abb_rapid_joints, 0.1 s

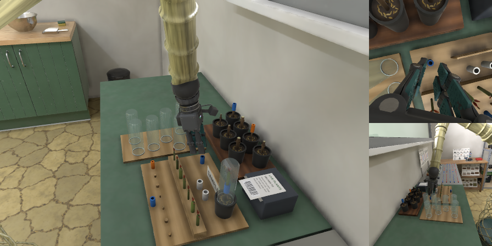R joints 127 23 7 107 -72 -30 -63, 717 -371 87, 9 -19 -98, -91 -41 0, 25. Torso joints 720. Base. Camera 133 -760 644, 66 51 -55, 62 -79 1
MoveAbsJ [127.3,23.2,7.1,107.2,-72.0,-30.5,-62.7], vmax, fine, tool0;
g_MoveTo 24.7;
Set_torso [719.8];
Set_base [0.0,0.0,0.0];

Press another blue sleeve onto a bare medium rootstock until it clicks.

MoveAbsJ [126.2,22.6,7.0,106.7,-72.4,-29.6,-62.0], vmax, fine, tool0;
Set_base [0.2,0.0,0.0];
